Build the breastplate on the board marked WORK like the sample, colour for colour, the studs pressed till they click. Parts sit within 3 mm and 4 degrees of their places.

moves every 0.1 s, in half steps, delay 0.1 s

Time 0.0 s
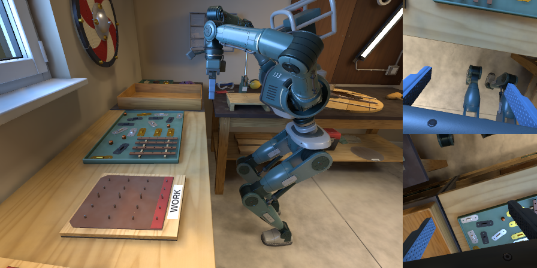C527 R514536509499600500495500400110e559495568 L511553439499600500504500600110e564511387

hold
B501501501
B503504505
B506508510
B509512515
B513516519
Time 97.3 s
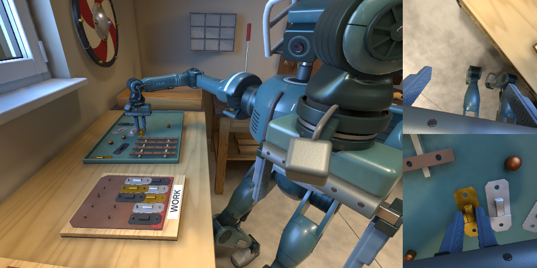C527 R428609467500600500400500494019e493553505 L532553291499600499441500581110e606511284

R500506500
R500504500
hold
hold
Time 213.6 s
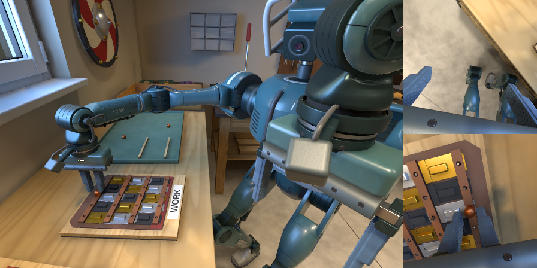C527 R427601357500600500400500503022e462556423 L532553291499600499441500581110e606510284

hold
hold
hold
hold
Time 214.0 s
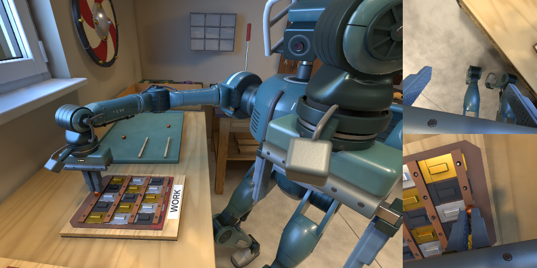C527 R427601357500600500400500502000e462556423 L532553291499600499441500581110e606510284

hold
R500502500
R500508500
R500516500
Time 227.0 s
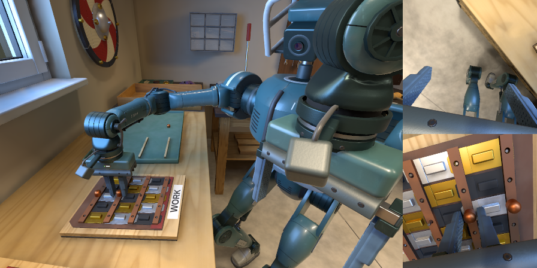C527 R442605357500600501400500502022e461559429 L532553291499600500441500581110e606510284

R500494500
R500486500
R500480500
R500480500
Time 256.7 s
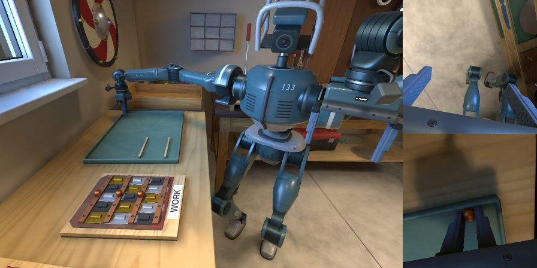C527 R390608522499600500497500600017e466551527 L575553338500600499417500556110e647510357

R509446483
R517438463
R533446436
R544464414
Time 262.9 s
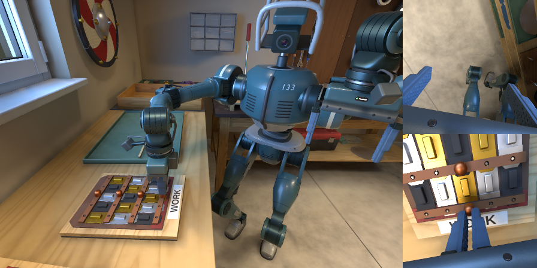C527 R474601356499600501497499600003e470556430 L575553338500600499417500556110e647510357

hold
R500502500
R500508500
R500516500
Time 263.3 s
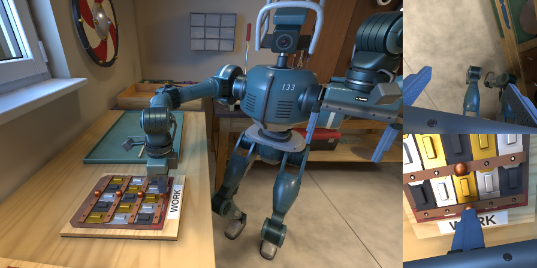C527 R474601356499600501497499600000e470556430 L575553338500600499417500556110e647510357

R500522500
R501532501500500500500
R501538501
R500542503
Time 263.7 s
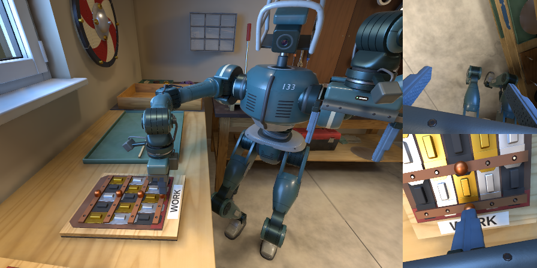C527 R474601356498600499497501600000e470557430 L575553339499600499417500556110e647510356

hold
hold
hold
R501528501
R501516501
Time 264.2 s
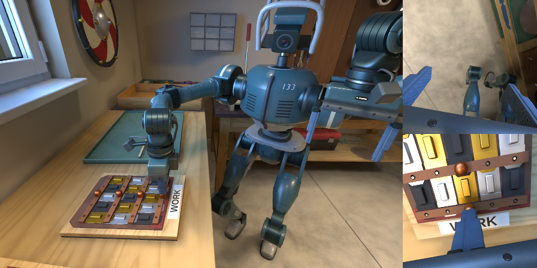C527 R474601356498600499497501600000e469557430 L575553339499600499417500556110e647510356

R501508501
R501500501501500499523
R501498501
hold
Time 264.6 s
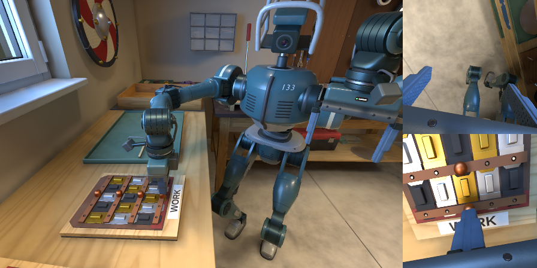C527 R474601356499600500497500600003e470557430 L575553338500600499417500556110e647511357

hold
hold
hold
R500502500
R500510500
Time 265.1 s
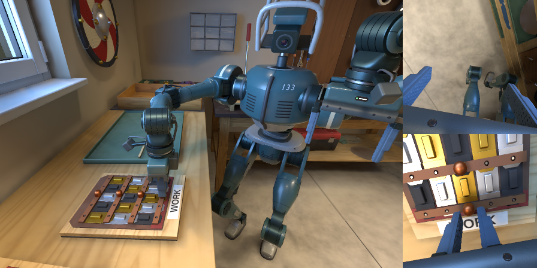C527 R474601356499600500497500600023e470557430 L575553338500600499417500556110e647510357

R500518500
R499518499
R499514499
R500508500
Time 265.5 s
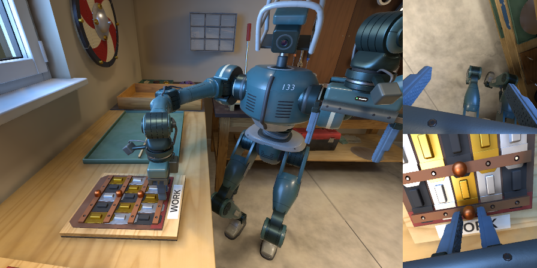C527 R474604356499600500497500600023e470558430 L575553338500600499417500556110e647510357

hold
hold
R500500500500500500477
hold
hold
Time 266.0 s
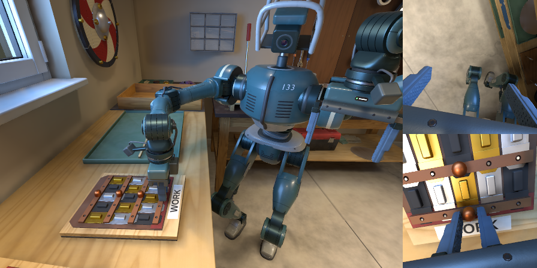C527 R474605356499600500497500600019e470558430 L575553338500600499417500556110e647510357

hold
hold
R500496500
R500494500
hold
hold
R500500500
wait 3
R500500500500500500510
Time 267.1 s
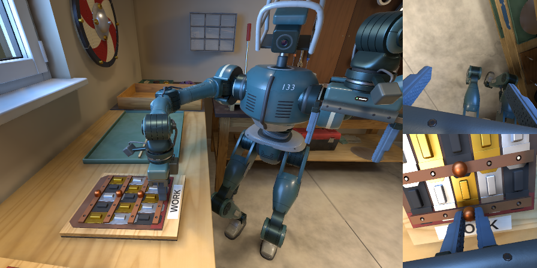C527 R474605356499600500497500600017e470558430 L575553338500600499417500556110e647510357

hold
hold
hold
R500496500
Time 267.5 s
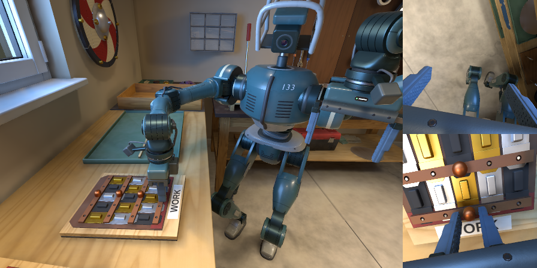C527 R474605356499600500497500600027e470558430 L575553338500600499417500556110e647510357

R500484500
R500472500
R500462500
R499454501500500500540
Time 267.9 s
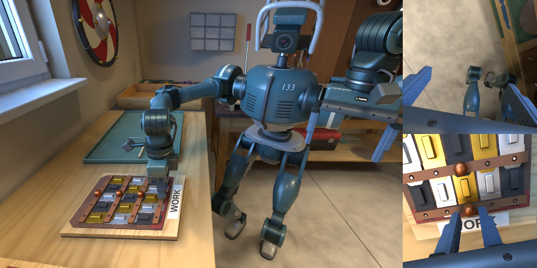C527 R474601356499600500497500600027e470557430 L575553338500600499417500556110e647510357

R494442506500500500540
R487432513500500500540
R473422524500500500540
R462422532501500499540e486450525
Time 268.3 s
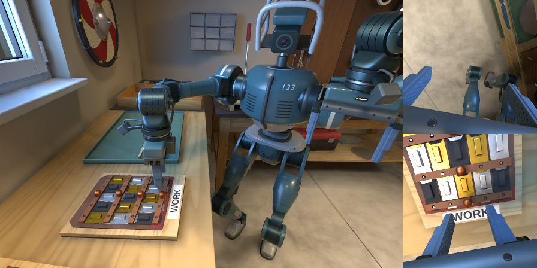C527 R471586359499600500497500600057e469549431 L575553338500600499417500556110e647510357

R450426541501500499533e482444535
R445432547e480442542
R441440551e480446548
R441448551e483458545
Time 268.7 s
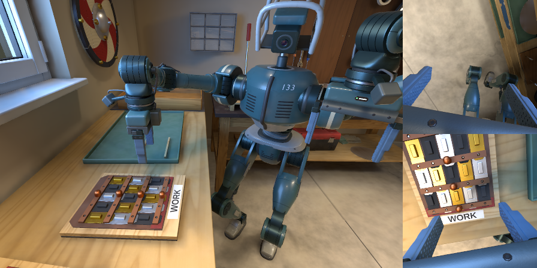C527 R460571368500600500497500600090e464537440 L575553338500600499417500556110e647510357

R445454547e487464541
R455462540e491470531
R467472530e494480523
R479484518
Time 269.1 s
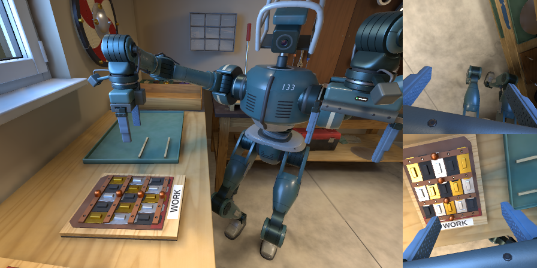C527 R451563377500600500497500600090e462531447 L575553338500600499417500556110e647510357

hold
hold
R500500500
hold
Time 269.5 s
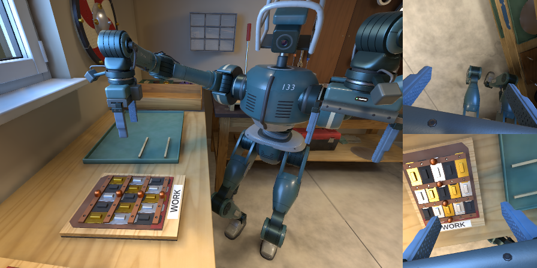C527 R449562378500600500497500600090e462531447 L575553338500600499417500556110e647510357

hold
hold
hold
hold
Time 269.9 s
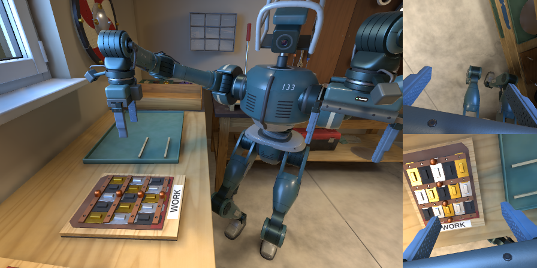C527 R449562378500600500497500600090e462531447 L575553338500600499417500556110e647510356

hold
hold
hold
hold
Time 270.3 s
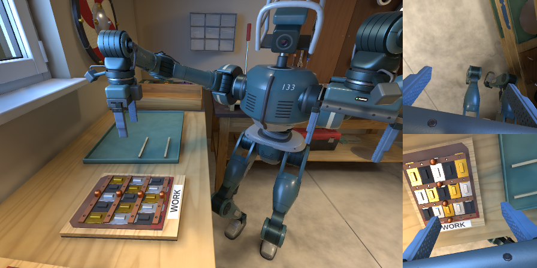C527 R449562378500600500497500600090e462531447 L575553338500600499417500556110e647510356

done
